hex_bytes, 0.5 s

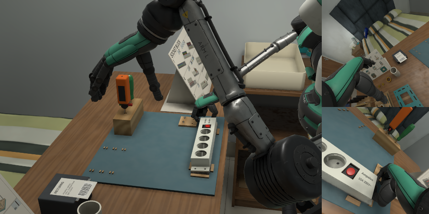R 145 750 1320, -1 100 0, -98 -1 20, 2, tips 18 32 107, 19 55 107, 7 44 66, -10 42 59, -22 41 54. L -73 313 678, 0 100 1, 98 0 -20, 96, tips 15 12 123, 21 -106 124, 4 -106 125, -13 -107 122, -28 -104 102. Base. Camera 775, -1 45 89, 100 3 0

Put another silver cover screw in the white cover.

7DC8457888048027AAD947FD7AE7FF7F78658077FC7FE8408017F383E8087EC831800800800800800800000800800800800800800800800800800800800800800800800800800
